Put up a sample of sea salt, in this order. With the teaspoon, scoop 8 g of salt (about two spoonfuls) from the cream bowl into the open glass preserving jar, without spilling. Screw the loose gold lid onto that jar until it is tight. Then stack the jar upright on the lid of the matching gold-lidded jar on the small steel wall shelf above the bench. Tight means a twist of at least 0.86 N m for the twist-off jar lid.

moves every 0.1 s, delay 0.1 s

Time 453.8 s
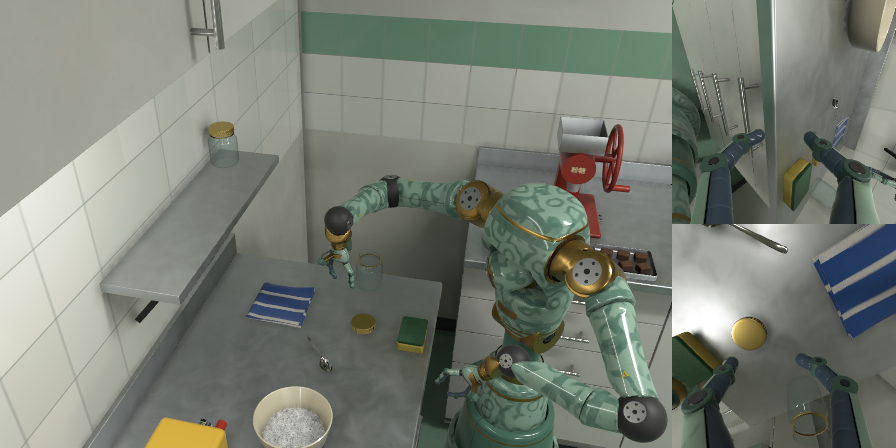C534 R501749561501600500423500563044t500458597i500513597e536716613 L560767490428567520436425519030t500521597i500480597e638730440

R495508490500487501500i500494500 L507511499501498505500e533532532
R495508490500487500500i500494500 L507511499501497505500e529525532
R495508490500488500500i500494500 L506510500502497505500e524519529
R495508490500488500500t500510500i500494497 L506510501502498506500e520514525
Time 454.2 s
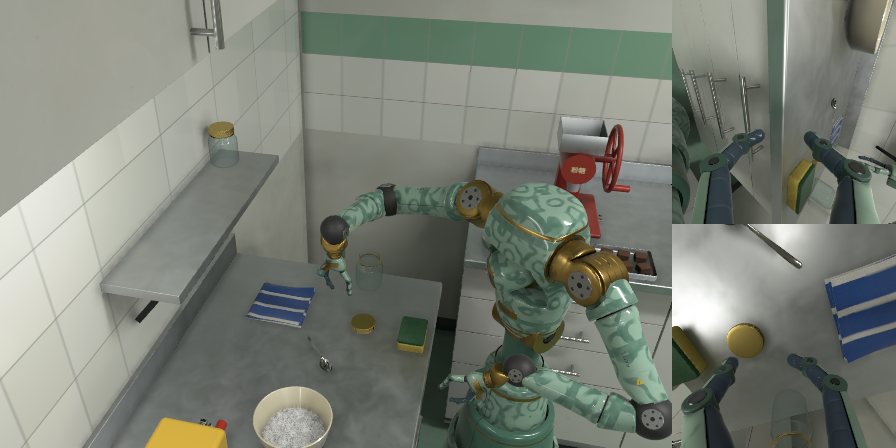C534 R498752557500600501412500548038t500458597i500507597e533719608 L562771489423561519441421516030t500521597i500480597e652744453

R492512486500482500500t500509500i500497500 L507514502502498508500e522513528
R485520476500469500500t500510500i500498500 L510522503503497512500e528512538
R480528468500458500500t500507500 L513527503504496514500e526508538
R478530465500455501500t500506500 L511522502504497512500e517504525
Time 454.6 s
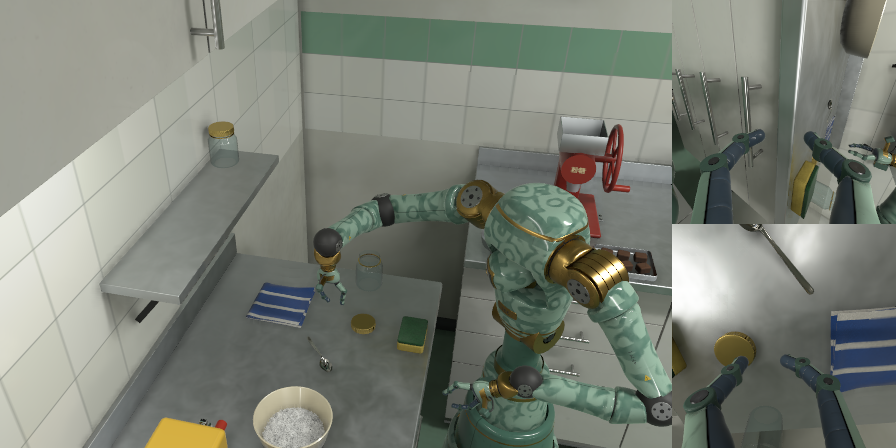C534 R494759550501600500402501519024t500467597i500502597e530724601 L565778490415550518451413512030t500521597i500480597e662749467

R481527468500460501500t500505500 L507513502502498507500
R487519477500471500500t500505500 L504505501501499503500
R493510487500482500500t500505500
R497504495t500505500
